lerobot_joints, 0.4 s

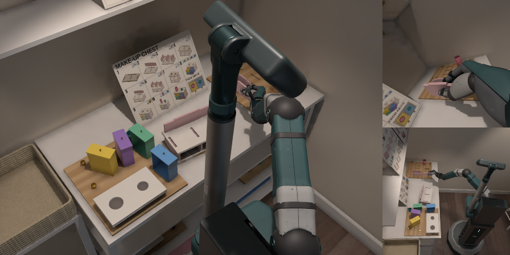R joints -56 60 81 -30 78, 469 675 949, -10 91 -40, 100 8 -5, 3, tips 15 38 125, 22 56 126, 4 57 125. Torso joints 653. Base. Camera -371 -206 1980, 37 58 -73, 84 -54 0
{"j1.pos": -56.2, "j2.pos": 59.7, "j3.pos": 80.8, "j4.pos": -30.1, "j5.pos": 77.5, "grip.pos": 3, "thumb_x.pos": 14.8, "thumb_y.pos": 38.3, "thumb_z.pos": 124.5, "index_x.pos": 21.6, "index_y.pos": 55.6, "index_z.pos": 125.8, "middle_x.pos": 3.9, "middle_y.pos": 57.1, "middle_z.pos": 125.2, "t1.pos": 653.1, "forward.pos": 0.0, "left.pos": 0.0, "turn_left.pos": 0.0}

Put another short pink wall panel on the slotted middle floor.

{"j1.pos": -56.2, "j2.pos": 59.8, "j3.pos": 80.7, "j4.pos": -30.1, "j5.pos": 77.5, "grip.pos": 0, "thumb_x.pos": 16.8, "thumb_y.pos": 55.4, "thumb_z.pos": 118.1, "index_x.pos": 19.9, "index_y.pos": 44.1, "index_z.pos": 121.2, "middle_x.pos": 4.3, "middle_y.pos": 52.3, "middle_z.pos": 122.5, "t1.pos": 653.1, "forward.pos": -103.9, "left.pos": 4.4, "turn_left.pos": -5.0}
